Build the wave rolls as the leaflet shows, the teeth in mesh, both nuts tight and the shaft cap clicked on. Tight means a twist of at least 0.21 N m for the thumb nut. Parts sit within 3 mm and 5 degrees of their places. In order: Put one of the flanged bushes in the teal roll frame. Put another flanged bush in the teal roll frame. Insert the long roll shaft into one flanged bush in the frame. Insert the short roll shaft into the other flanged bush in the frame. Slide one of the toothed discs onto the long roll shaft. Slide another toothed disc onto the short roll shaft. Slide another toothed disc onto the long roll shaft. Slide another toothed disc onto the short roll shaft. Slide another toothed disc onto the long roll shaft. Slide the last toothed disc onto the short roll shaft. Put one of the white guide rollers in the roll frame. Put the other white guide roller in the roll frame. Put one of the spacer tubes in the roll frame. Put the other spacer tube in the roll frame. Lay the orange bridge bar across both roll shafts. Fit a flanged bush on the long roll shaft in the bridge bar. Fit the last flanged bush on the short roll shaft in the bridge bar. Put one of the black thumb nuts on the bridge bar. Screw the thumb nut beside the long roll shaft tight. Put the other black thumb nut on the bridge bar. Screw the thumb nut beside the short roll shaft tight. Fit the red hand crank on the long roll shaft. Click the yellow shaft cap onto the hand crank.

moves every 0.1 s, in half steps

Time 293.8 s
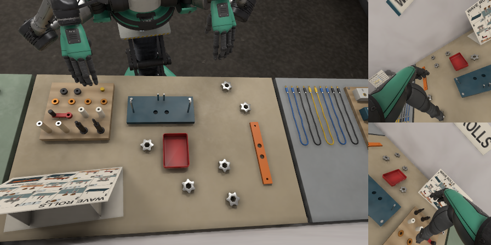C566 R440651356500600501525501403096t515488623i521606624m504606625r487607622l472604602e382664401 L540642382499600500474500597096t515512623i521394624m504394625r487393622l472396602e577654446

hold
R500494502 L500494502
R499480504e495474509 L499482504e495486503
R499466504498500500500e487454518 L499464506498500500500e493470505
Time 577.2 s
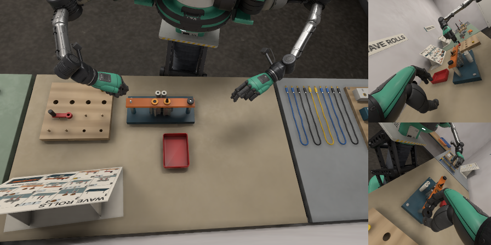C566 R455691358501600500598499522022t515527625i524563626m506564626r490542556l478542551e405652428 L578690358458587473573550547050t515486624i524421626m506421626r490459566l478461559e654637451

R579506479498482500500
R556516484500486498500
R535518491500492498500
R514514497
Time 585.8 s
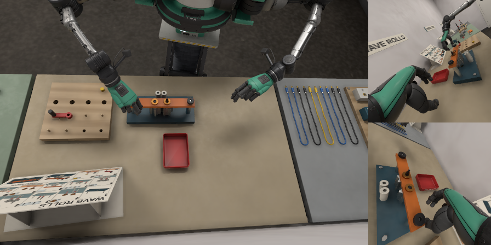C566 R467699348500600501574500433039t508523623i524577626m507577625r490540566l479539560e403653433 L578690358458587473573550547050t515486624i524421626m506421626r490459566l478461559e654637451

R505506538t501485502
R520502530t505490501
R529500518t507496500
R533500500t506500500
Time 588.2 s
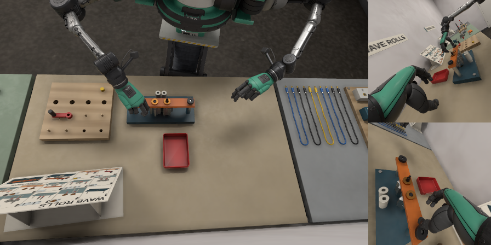C566 R473699346501600501574500433039t524522624i524577626m507577625r490540566l479539560e405656429 L578690359458587473573550547050t515486624i524421626m506421626r490459566l478461559e654637452

R458500496t491502500
R462502513t490496500
R472504527t490490501
R486504536t493484502
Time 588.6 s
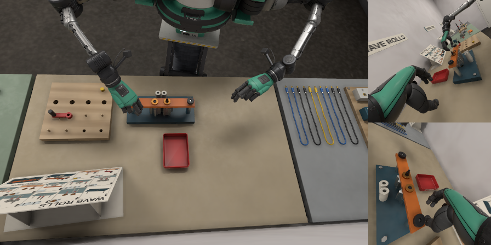C566 R467699348500600500574500433031t509531621i524577626m507577625r490540566l479539560e403653433 L578690358458587473573550547050t515486624i524421626m506421626r490459566l478461559e654637451

R497504540t499481503
R494502536t504483503
R489500530t508490502
R489498515t507499501
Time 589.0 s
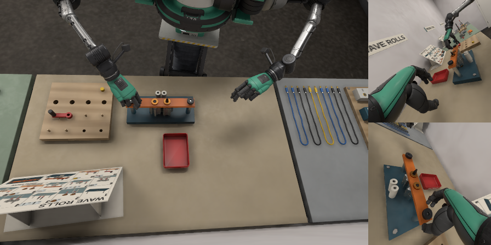C566 R466699355500600501574500433050t511511625i524577626m507577625r490540566l479539560e401650439 L578690359458587473573550547050t515486624i524421626m506421626r490459566l478461559e654637451

R495500503t505504500
Rt503506500
hold
R500500498
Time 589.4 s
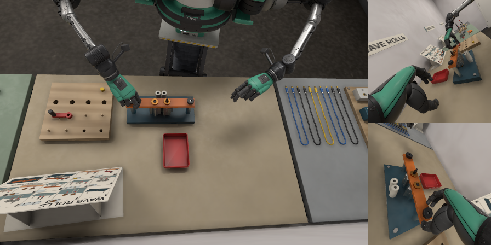C566 R465699355500600501574500433045t515517625i524577626m507577625r490540566l479539560e401650439 L578690358458587473573550547050t515486624i524421626m506421626r490459566l478461559e654637451

R506500492
R514502488500502500500
R524502496
R532500505
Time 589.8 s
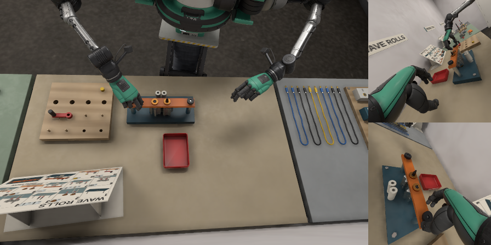C566 R469700354500600501574501432048t514514625i524577626m507577625r490540566l479539560e402651437 L578690358458587473573550547050t515486624i524421626m506421626r490459566l478461559e654637451

R539498499t501502499
R538498487t501505499
R528498471t501508499
R513500462t499509499
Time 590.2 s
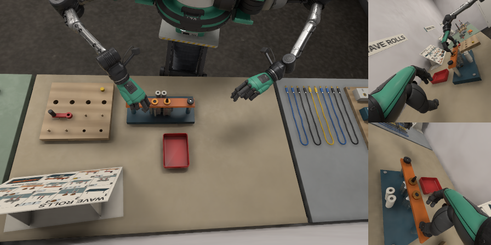C566 R475699351501600501573500432048t519514624i524577626m507577625r490540566l479539560e404655432 L578690359458587473573550547050t515486624i524421626m506421626r490459566l478461559e654637452

R492500459t497509499
R473500465t494505500
R460502481t495501500
R459500500t496498500
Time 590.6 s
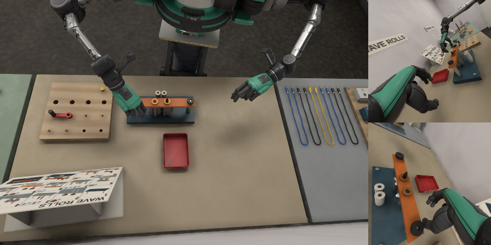C566 R470700345500600501573500432038t514524624i524577626m507577625r490540566l479539560e406656429 L578690358458587473573550547050t515486624i524421626m506421626r490459566l478461559e654637451

R465500519t498496500
R479500532t499495501
R494500536t501495501
R509500537t503495501
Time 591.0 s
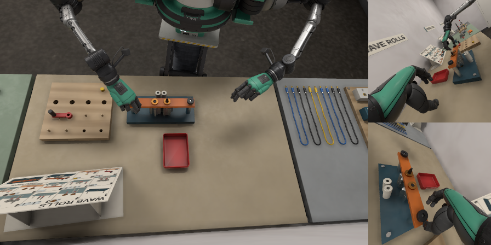C566 R466700351500600501574500432044t510518624i524577626m507577625r490540566l479539560e403653435 L578690358458587473573550547050t515486624i524421626m506421626r490459566l478461559e654637451

R524498529t505497501
R533498519t506499500e501496496
R539498501t505502500
R535498483
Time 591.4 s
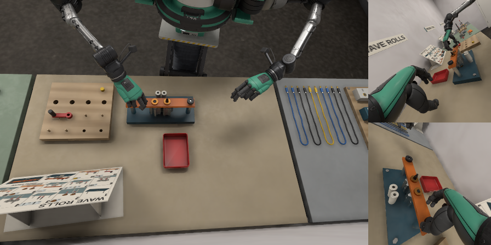C566 R473699354500600501574500432049t517513625i524577626m507577625r490540566l479539560e403652435 L578690359458587473573550547050t515486624i524421626m506421626r490459566l478461559e654637451

R523500470t501504500
R509500463t499505500
R490500461
R473500467t494504499
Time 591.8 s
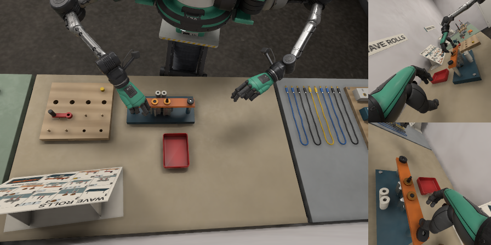C566 R474699347501600501573500432041t521521624i524577626m507577625r490540566l479539560e405656429 L578690359458587473573550547050t515486624i524421626m506421626r490459566l478461559e654637451

R460500481t493501499
R456502498t492497500
R461502518t494494500
R473502531t497492501
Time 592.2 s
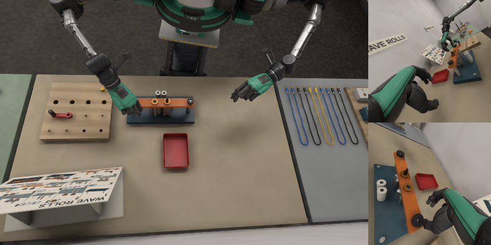C566 R467700347500600501573500432041t512521624i524577626m507577625r490540566l479539560e404654431 L578690358458587473573550547050t515486624i524421626m506421626r490459566l478461559e654637451

R493500539t500493501
R509498537t502495501
R523500527t503497500
R530500515t504500500
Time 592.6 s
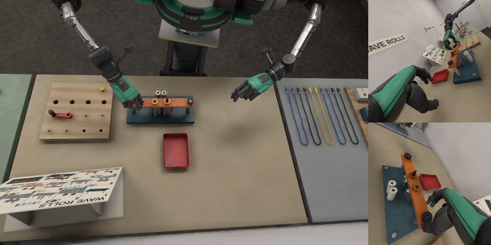C566 R469700354500600501574500432049t512513624i524577626m507577625r490540566l479539560e402651437 L578690359458587473573550547050t515486624i524421626m506421626r490459566l478461559e654637451

R537498501
R535498485t503504500
R526498471t502506500
R511500462t500507500
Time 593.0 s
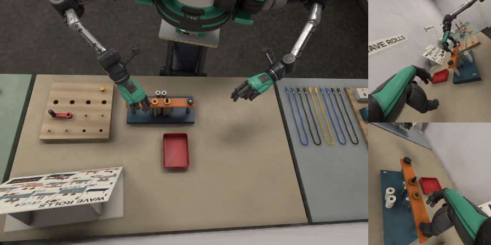C566 R475699351501600501573500432050t519512625i524577626m507577625r490540566l479539560e404655432 L578690359458587473573550547050t515486624i524421626m506421626r490459566l478461559e654637451

R490500459t498508500
R473500463t494507499
R460502479t493503499
R456502498t493498500
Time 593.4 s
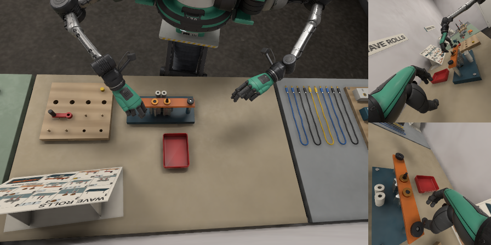C566 R470699345501600501573500432038t515524623i524577626m507577625r490540566l479539560e406656429 L578690358458587473573550547050t515486624i524421626m506421626r490459566l478461559e654637451

R462502520t496496500
R475500533t498494501
R493500537t500494501
R505500536t502495501
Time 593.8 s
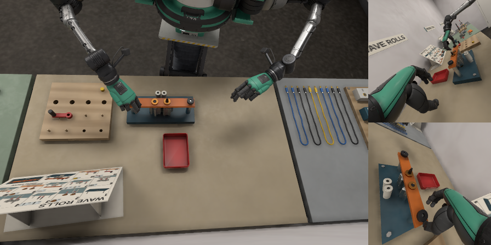C566 R466700351500600501574500432045t510517624i524577626m507577625r490540566l479539560e403653435 L578690358458587473573550547050t515486624i524421626m506421626r490459566l478461559e654637451

R499498529t504497500
R490498519502490500500t505499500
R490498509501458498500t503501500
R495500503500424498500
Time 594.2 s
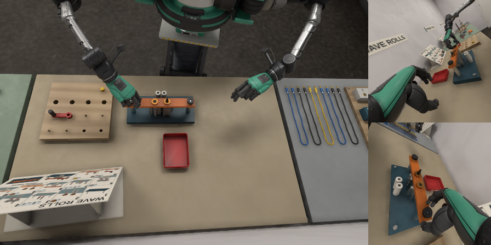C566 R465699355501600501585500448046t515516624i524577626m507577625r490540566l479539560e402651438 L578690359458587473573550547050t515486624i524421626m506421626r490459566l478461559e654637451

R500498498498406499500t500502500e522528439
R501500498500402498500
R501498498500402500500
R500498500500402500500
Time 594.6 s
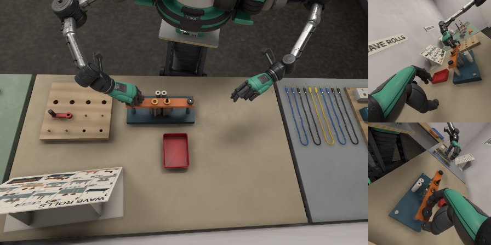C566 R465699354501600501599499514045t515517624i524577626m507577625r490540566l479539560e407657425 L578690358458587473573550547050t515486624i524421626m506421626r490459566l478461559e654637451

R500498500500402500500
R500500500500402500500
R500500500500402502500e546488427
R500498500500410502500e536468436
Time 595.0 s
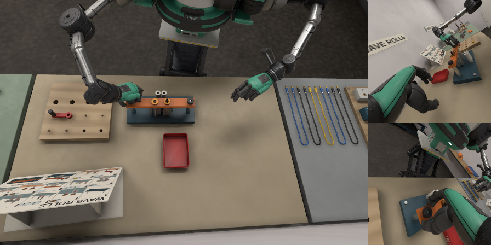C566 R465700355502600501567498575045t515517624i524577626m507577625r490540566l479539560e417659409 L578690358458587473573550547050t515486624i524421626m506421626r490459566l478461559e654637451

R500496498500444502500
hold
R498500500
hold
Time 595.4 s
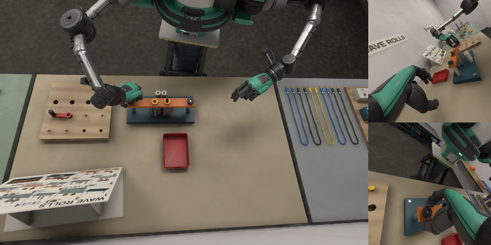C566 R465699354501600501553498584045t515517624i524577626m507577625r490540566l479539560e420656404 L578690358458587473573550547050t515486624i524421626m506421626r490459566l478461559e654637451

hold
hold
R500500502t500503500i500496500m500496500e496490501
R501500504t500505500i500494500m500495500e494486501
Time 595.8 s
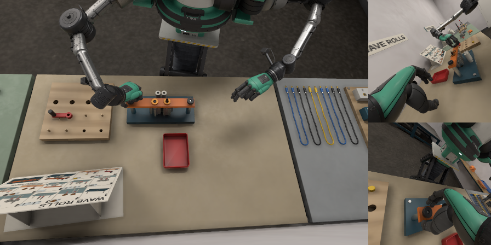C566 R465699355501600501554498584041t515519624i524575626m507575626r490540566l479539560e419655404 L578690358458587473573550547050t515486624i524421626m506421626r490459566l478461559e654637451

Ri500494500m500495500
Rt500504500i500494500m500495500
Rt500504500i500494500m500495500
R500498500500502500500t500504500i500494500m500494500
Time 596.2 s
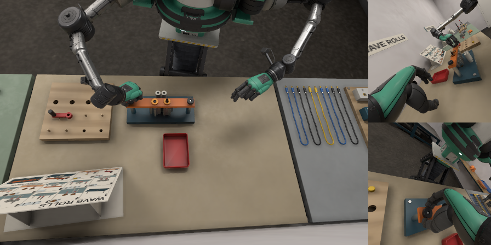C566 R465699355501600501554499584029t515524624i524567626m507568626r490540566l479539560e419654405 L578690358458587473573550547050t515486624i524421626m506421626r490459566l478461559e654637451

R500498500500518500500t500504500i500494500m500494500e488492511
R500500500500536500500t500505500i500494500m500494500
R498500500500546500500t500505499i499496499m500497499
R500500500500548500500t502518495i498491497m499491496r500500497l500500498
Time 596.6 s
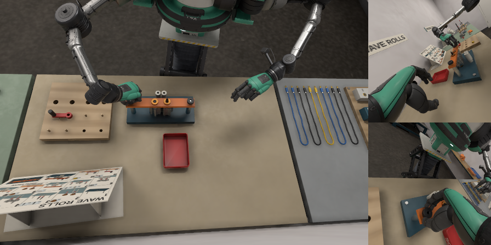C566 R465699355501600501573499568024t514526625i524564626m507566626r490540566l479539560e416653408 L578690359458587473573550547050t515486624i524421626m506421626r490459566l478461559e654637451

R500502498500546500500t504530489i497485494m499486493
R500500498500546500500t505533486i497484493m499484492r500500497l501500497
R500500500500546500500t504533486i497482493m499482492r500500497l501500497
R500500500500546500500t504532487r500500497
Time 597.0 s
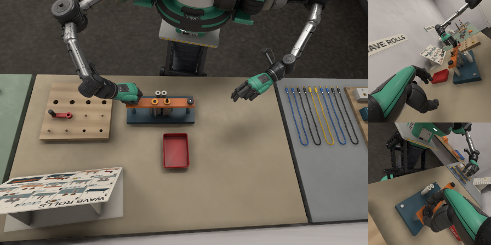C566 R465699355501600501591499540021t516528624i524563625m506565625r490540562l479539556e411654415 L578690358458587473573550547050t515486624i524421626m506421626r490459566l478461559e654637451

R501498498500546500500r500500497l500500498
R501498498500548500500r500500497l500500498
R500500498500548500500t503529489i497485495m499484493l500500498
R500500498500546500500t503533487i496483494m499483493r500501497l500501498
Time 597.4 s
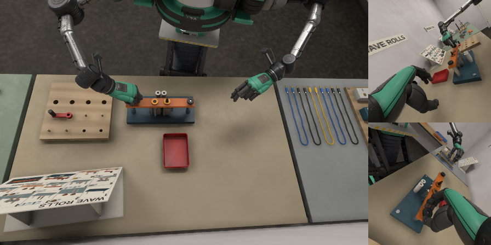C566 R465699355501600501600499508021t516528624i525562625m505564625r490540559l479540554e407652423 L578690359458587473573550547050t515486624i524421626m506421626r490459566l478461559e654637451

R500500498500546500500l500501498
R500500498500546500500
R499500496500546500500t502533487r499501499l500501499
R499500496500546500500
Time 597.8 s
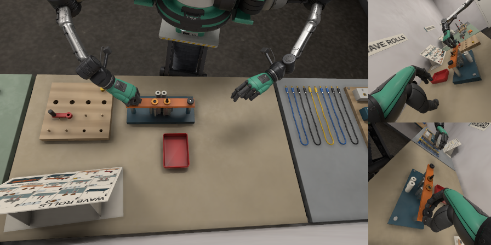C566 R465699355501600502597499475021t516528624i524563625m505564625r490541557l479541552e403650430 L578690359458587473573550547050t515486624i524421626m506421626r490459566l478461559e654637451

R499500496500546500500
R499500496500546500500r500501499l500501499
R499500496500548502500
R497500497500548502500
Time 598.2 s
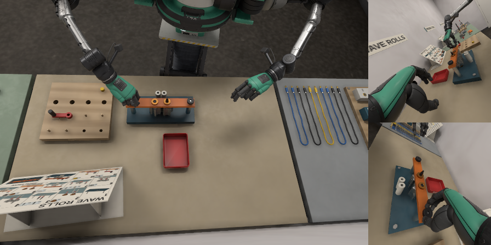C566 R465699355501600502583500444021t516528624i523562625m505564625r490542556l478542551e401648436 L578690359458587473573550547050t515486624i524421626m506421626r490459566l478461559e654637451

R497500497499546502500
R497500497499546502500
R497502497500548502500
R497502497500548500500
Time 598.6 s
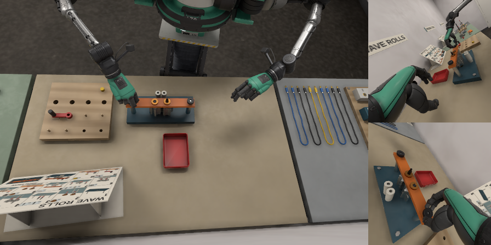C566 R466699355501600501560500420021t514527624i523562625m505564625r490542556l478542551e400646440 L578690359458587473573550547050t515486624i524421626m506421626r490459566l478461559e654637451

R495500497500548502500
R495500495500544502500
R495502495500528502500
R493500496500512502500
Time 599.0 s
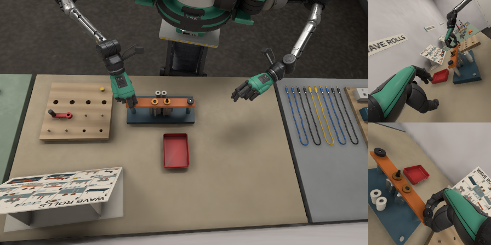C566 R466699355502600501539500408021t512527624i523561625m505564626r490542556l478542551e400646441 L578690359458587473573550547050t515486624i524421626m506421626r490459566l478461559e654637451

hold
hold
R491502496500514502500
R491502496500526502500
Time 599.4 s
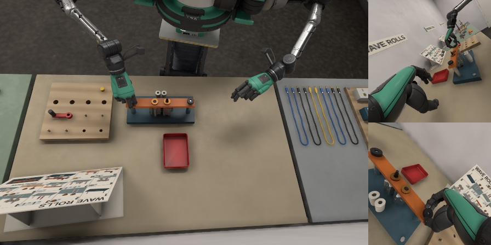C566 R466699355502600501533500406021t512527624i524561625m505564626r490542556l478542551e400646441 L578690359458587473573550547050t515486624i524421626m506421626r490459566l478461559e654637451

R491502496500532502500
R491502496500534502500
R489502497501534504500t509534486m500482491r500501500e503502485
R489502497501534504500
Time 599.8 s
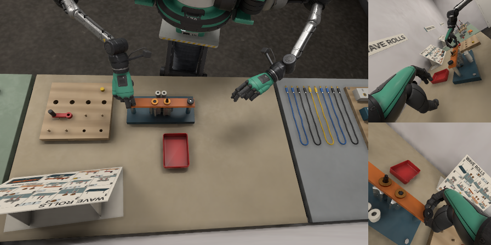C566 R466699355502600501512500401020t511527624i524561625m506565626r490543556l478542551e401647439 L578690359458587473573550547050t515486624i524421626m506421626r490459566l478461559e654637451

R489502497501534504500
R489502497502534501500
R489500498502534501500
R489500498501532504500t511534486m499482492
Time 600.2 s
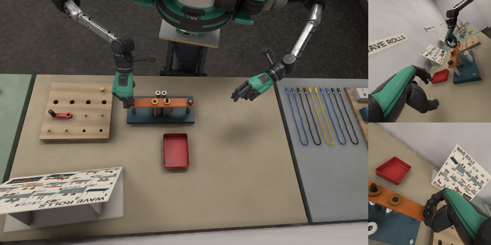C566 R466699354502600501490501401020t510527624i524560625m506565625r490543556l478542551e402649435 L578690358458587473573550547050t515486624i524421626m506421626r490459566l478461559e654637451

R489502498501522504500
hold
hold
R498500500500500500500t513534486
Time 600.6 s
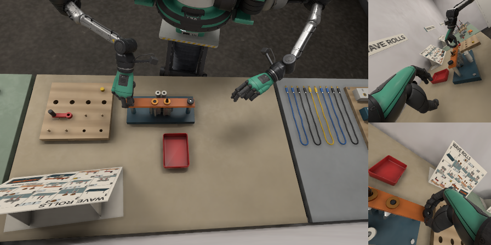C566 R466699354502600500484501401020t510528624i524561625m505564625r490543556l478542551e402650433 L578690358458587473573550547050t515486624i524421626m506421626r490459566l478461559e654637451

hold
hold
Rt514534486
R500500500500500500500
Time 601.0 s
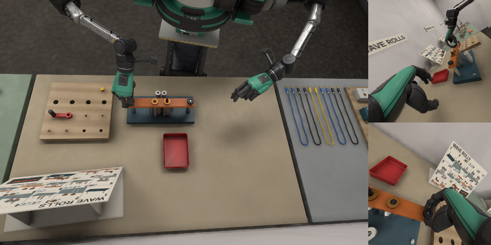C566 R466699354502600500484501401020t511528624i524561625m505564625r490543556l478542551e402650434 L578690358458587473573550547050t515486624i524421626m506421626r490459566l478461559e654637451

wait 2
Rt514534486
Rt514533487m500483492
Rt507517496i498493498m500492497
Rt499500500i500501500m500500501
Rt498499500m500501500
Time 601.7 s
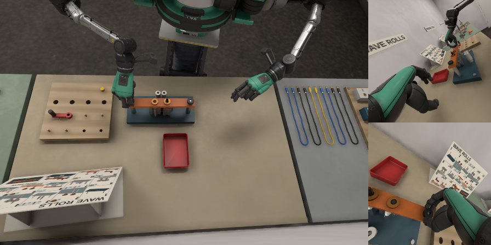C566 R466699354502600500485500401022t512526624i524561625m505565626r490543556l478542551e402650434 L578690358458587473573550547050t515486624i524421626m506421626r490459566l478461559e654637451

Rt499499500i500502500m500501500
Rt500499499i500502500m500502499
Rt501498500i500503500m500503500
Rt502493500i500510500m500509500r500500503l500499501
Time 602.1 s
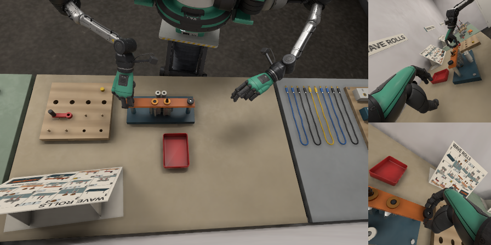C566 R466699354502600500484501401028t511524624i524565625m505569625r490543556l478542551e402650434 L578690358458587473573550547050t515486624i524421626m506421626r490459566l478461559e654637451

Rt503495500m501507500r500498506l501498505
Rt503497500m501503500r500499504l500498504
Rt502500500r500498505l501498506
R498500500501478504500t501501500r500499504
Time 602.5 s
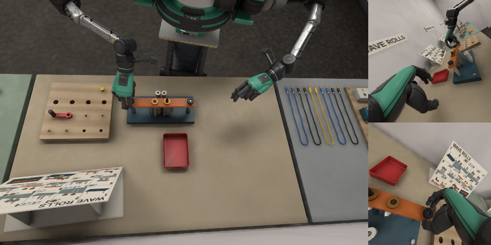C566 R466699354502600500486501401039t514520624i524573625m506573626r490541562l479539557e402650434 L578690358458587473573550547050t515486624i524421626m506421626r490459566l478461559e654637451

R494500499503438503500r500498503l501499504
R492500500500412500500r500500502
R494498499499404496500r500500502l500500501
R498498499497406497500
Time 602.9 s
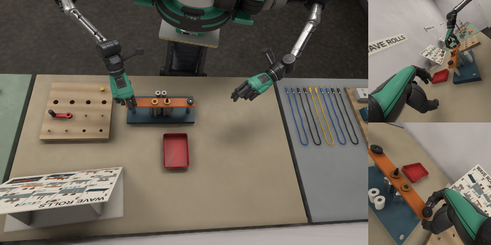C566 R465700355500600502545502411038t515520624i524573625m506573626r490540566l479539559e400646440 L578690359458587473573550547050t515486624i524421626m506421626r490459566l478461559e654637451

R499496496497406497500
R500498498499404496500
R502498500500400498500
R502498500500398498500
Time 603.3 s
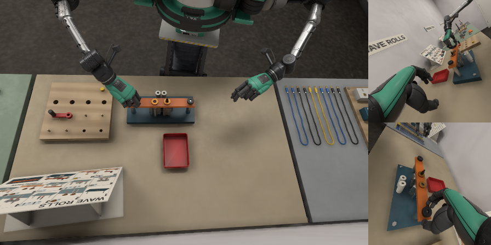C566 R465699354500600501592501460038t515520624i524573625m506573626r490540566l479539559e401648436 L578690358458587473573550547050t515486624i524421626m506421626r490459566l478461559e654637451

R500498500500396498500e527526425
R500498500500396498500
R502498500500394498500
R502498500501406498500
